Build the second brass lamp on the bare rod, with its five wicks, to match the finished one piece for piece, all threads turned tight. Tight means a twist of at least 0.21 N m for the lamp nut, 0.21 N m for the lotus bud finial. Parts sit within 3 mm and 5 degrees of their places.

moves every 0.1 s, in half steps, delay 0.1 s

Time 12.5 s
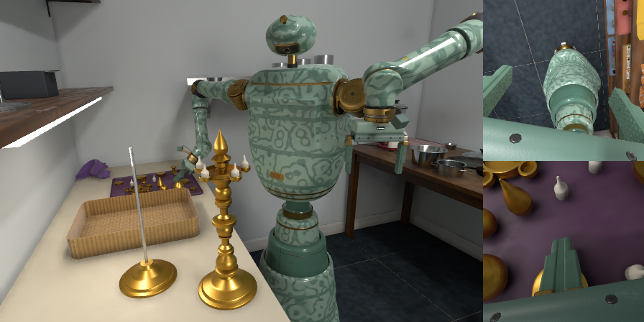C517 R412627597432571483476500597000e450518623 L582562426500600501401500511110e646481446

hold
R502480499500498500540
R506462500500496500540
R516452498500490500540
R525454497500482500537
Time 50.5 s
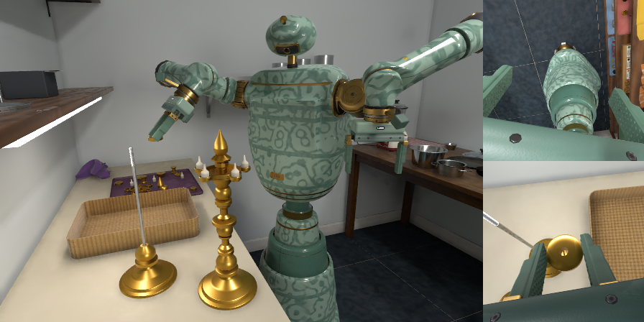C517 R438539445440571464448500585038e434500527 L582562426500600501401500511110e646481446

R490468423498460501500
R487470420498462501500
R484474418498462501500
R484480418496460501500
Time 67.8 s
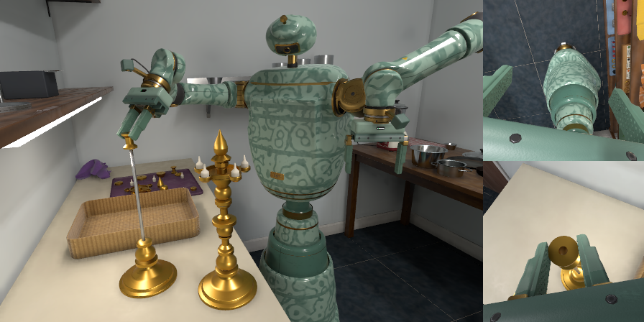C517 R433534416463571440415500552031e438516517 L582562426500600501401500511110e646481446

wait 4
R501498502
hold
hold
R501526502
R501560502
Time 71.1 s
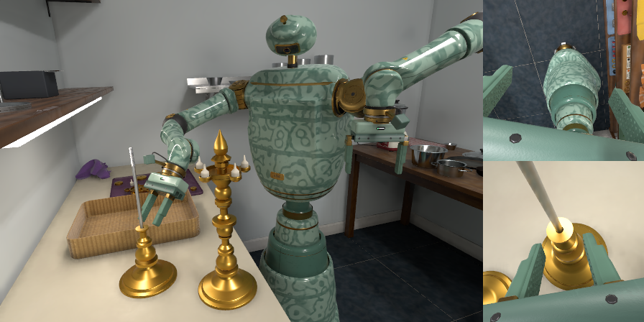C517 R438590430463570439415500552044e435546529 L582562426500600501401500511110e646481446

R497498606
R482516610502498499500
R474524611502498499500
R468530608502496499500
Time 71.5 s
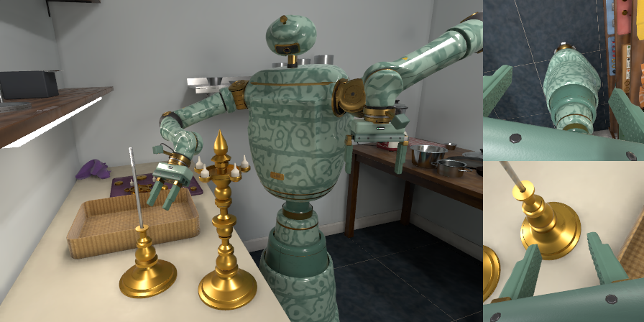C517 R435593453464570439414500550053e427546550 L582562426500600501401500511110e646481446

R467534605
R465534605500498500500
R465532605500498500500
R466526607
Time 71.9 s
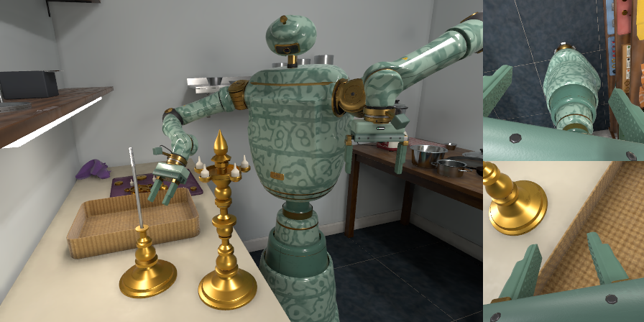C517 R428599472465570438413500549053e426545573 L582562426500600501401500511110e646481446

R469518610
R474508611
R478496611
R484482609500502500500
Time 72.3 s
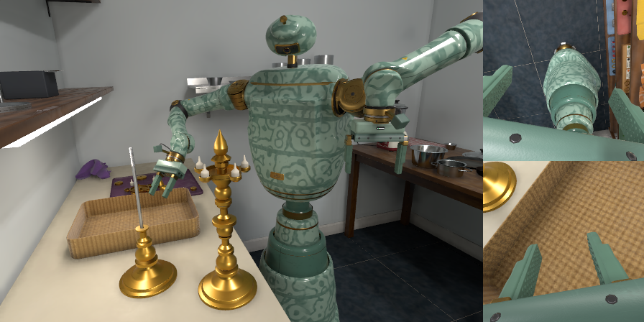C517 R422601496465571438413500549053e431536596 L582562426500600501401500511110e646481446

R490464604500504500500
R492458603500502500500
R490462604500494500500
R484482604502484499500
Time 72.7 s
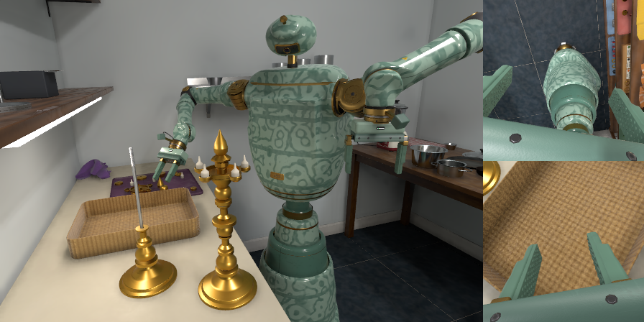C517 R420594518465570438413500549053e442521616 L582562426500600501401500511110e646481446

R476508601501474497500
R471524586499470498500
R470530563498472501500
R473532547498476501500
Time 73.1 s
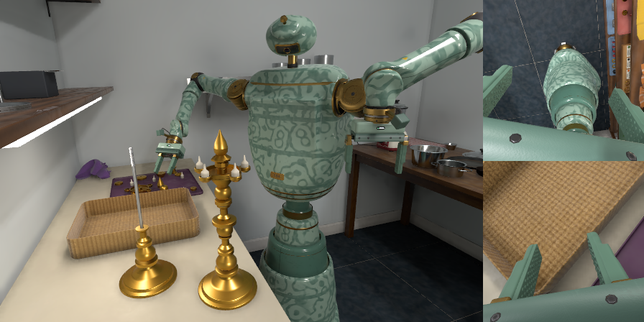C517 R414598537480571432404500529053e448507620 L582562426500600501401500511110e646481446

R474538544500474500500
R473552553500468500500
R474564557500466500500
R481564546502476499500
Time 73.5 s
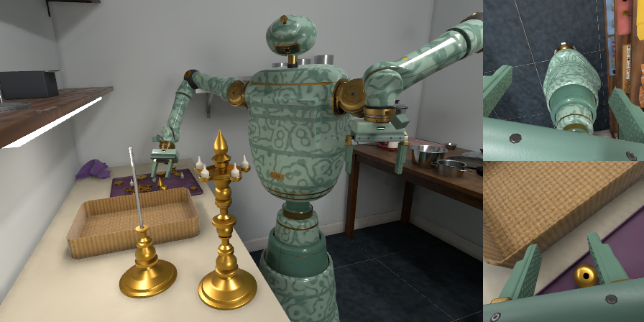C517 R409608547493570429400500509053e441508614 L582562426500600501401500511110e646481446

R489552528502486499500
R498528511500494500500
hold
R500498500
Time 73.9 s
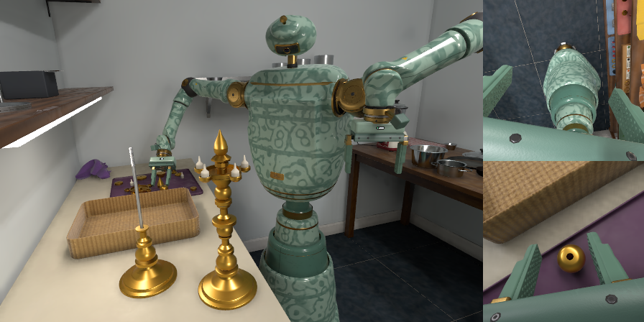C517 R408615550498571429400500502053e440515613 L582562426500600501401500511110e646481446

hold
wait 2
R499500498
hold
hold
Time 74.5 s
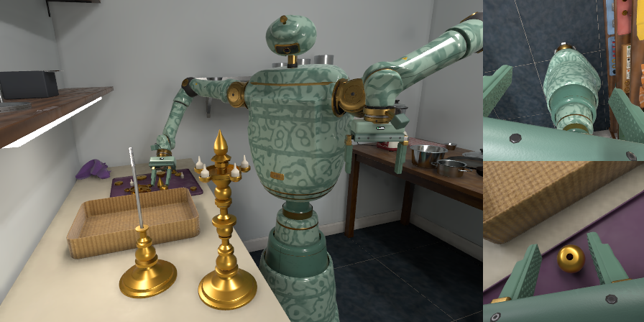C517 R408615550498571429400500502053e440515613 L582562426500600501401500511110e646481446

hold
R497518499
R496538500
R497548499
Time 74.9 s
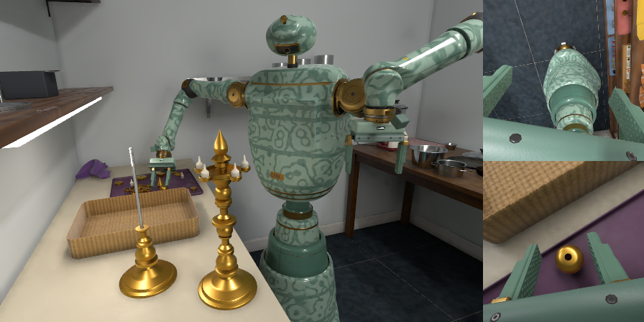C517 R407619550498571429400500502053e439519613 L582562426500600501401500511110e646481446

R500546500
R501536502
R501526502
hold
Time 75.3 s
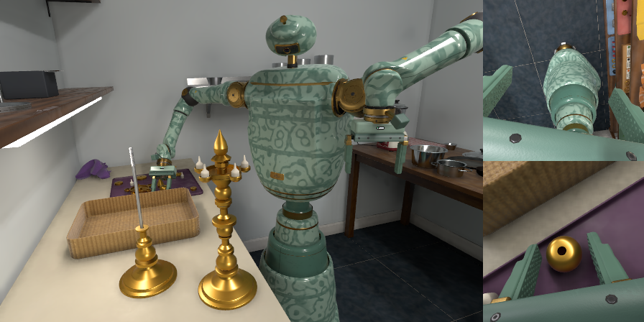C517 R407626550498571429400500502053e439526612 L582562426500600501401500511110e646481446

R500504500
hold
R502500499500500500460
R502498499500500500460
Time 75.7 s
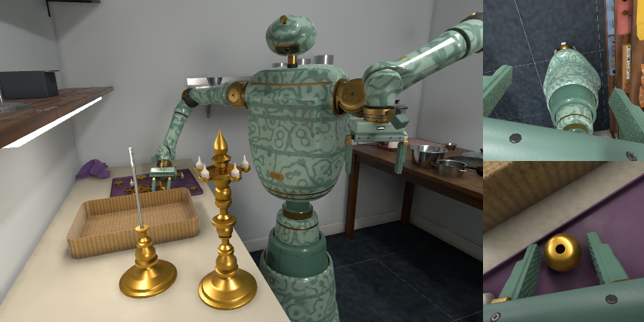C517 R407627550498571429400500502039e439527612 L582562426500600501401500511110e646481446

R500500500500500500461
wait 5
R500474500
R502446495500502500500
R507420480500508500500
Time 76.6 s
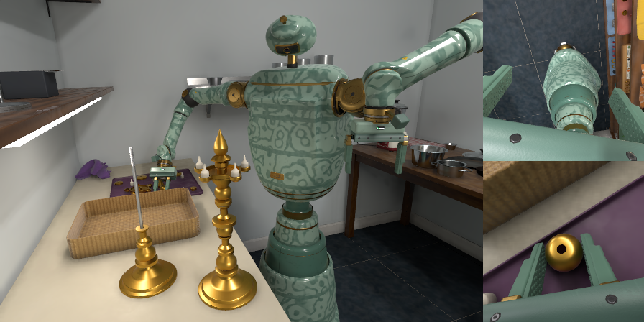C517 R407624550498571429400500503039e439522613 L582562426500600501401500511110e646481446

R516408464500514500500
R521408447500520500500
R525416435498524501500
R528424427497528499500
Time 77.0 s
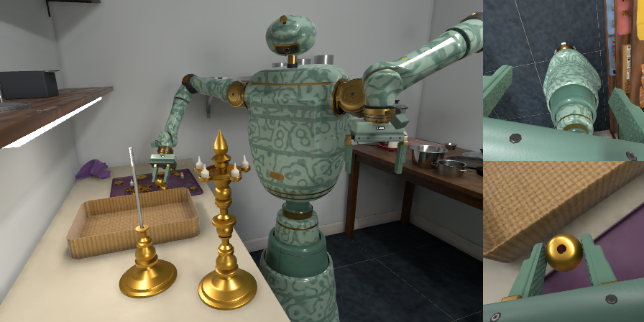C517 R410606541489571431401499515039e442507614 L582562426500600501401500511110e646481446

R531430424499528498500
R530434420500526500500
R526436415498522501500
R518438412498518501500e481548490
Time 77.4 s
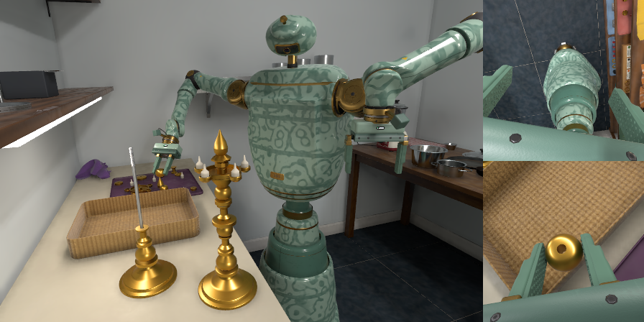C517 R417591525476571434406500535039e444509616 L582562426500600501401500511110e646481446

R513438411500512500500
R511438410500506500500
R508442409
R503442407
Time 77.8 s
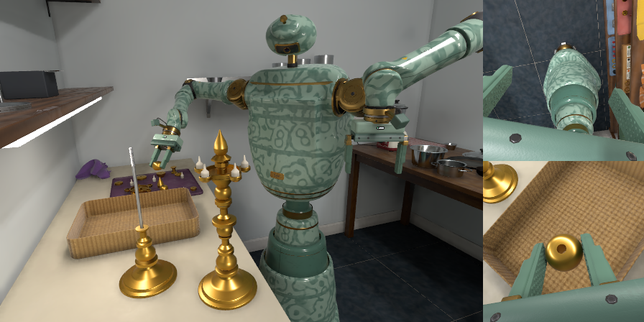C517 R419579506471571436409501542039e437524609 L582562426500600501401500511110e646481446

R501442406499498503500
R498442405499494503500
R498442405499490503500e467550395
R498444405500490500500
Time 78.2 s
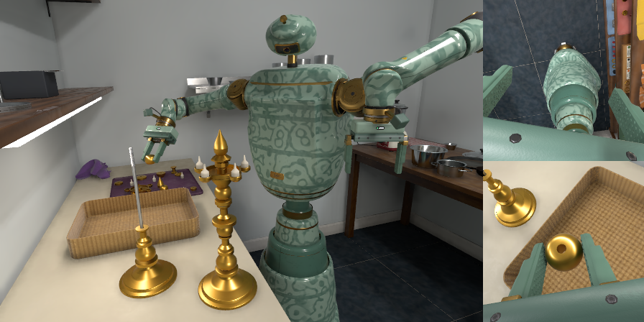C517 R419565483474571435407500538039e429540589 L582562426500600500401500511110e646481446

R498446405498492501500
R502446405498494501500
R505444406
R509444407
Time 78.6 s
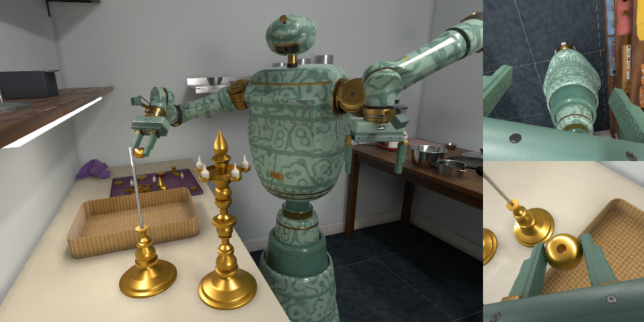C517 R420556465477571434406500533039e425542565 L582562426500600500401500511110e646481446

R511444406
R516446408498504501500
R521448409498508501500
R526448411498514501500
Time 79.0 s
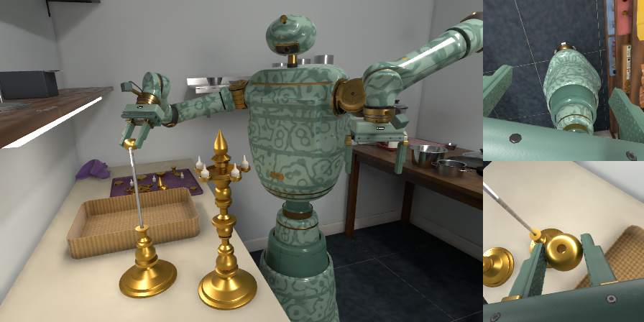C517 R422544444476571434406500534039e427537542 L582562426500600500401500511110e646481446

R532450411498518501500
R535452412498520501500
R536460414498520501500
R529480429498516501500
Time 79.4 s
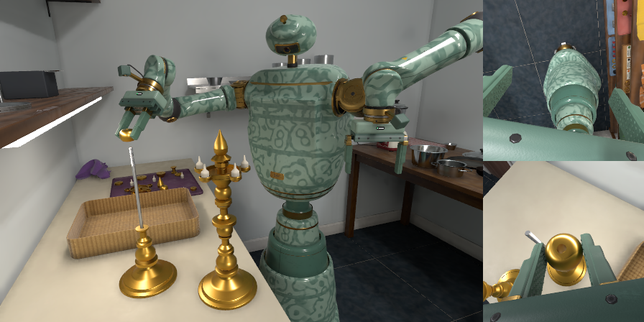C517 R429534425468571438411500545039e436527520 L582562426500600501401500511110e646481446

R520500452498512501500
R509508477
R500504496498504501500
hold
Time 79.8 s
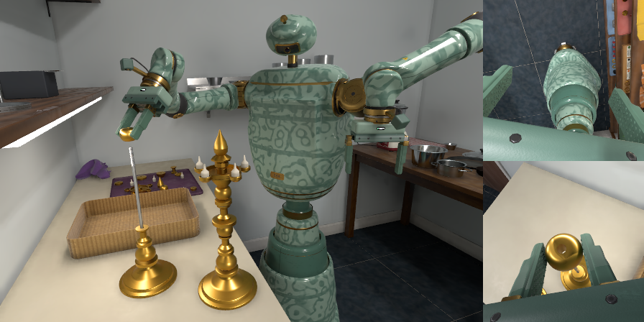C517 R433534416463571440414500552039e441525513 L582562426500600501401500511110e646481446

hold
hold
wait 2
R499500503
hold
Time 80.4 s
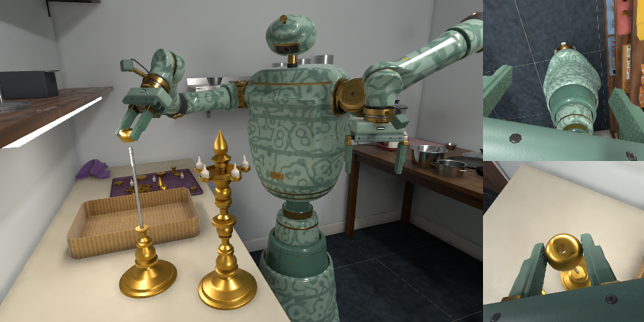C517 R433534416463571440415500552039e440526514 L582562426500600501401500511110e646481446

hold
hold
R503506501
R503512501
R503514501
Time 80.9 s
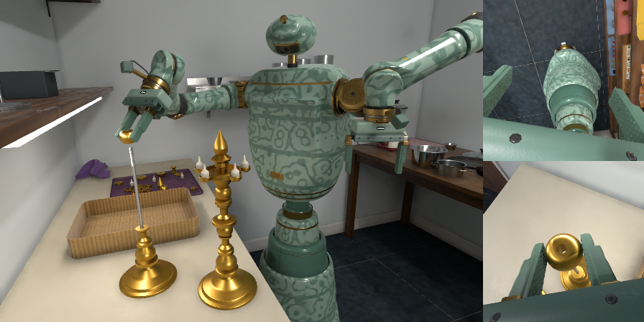C517 R433536416463571440415500552039e440527514 L582562426500600501401500511110e646481446

R503512501
R501510502
R501508502
R501504502
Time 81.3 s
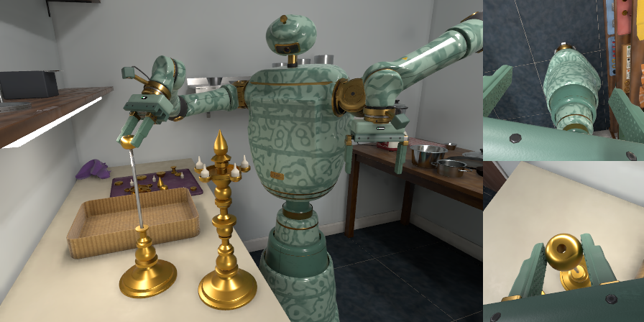C517 R433538416463571440415500552039e440528514 L582562426500600501401500511110e646481446

hold
R501498502
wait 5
R503496501
hold
hold
R501498502
R501512502
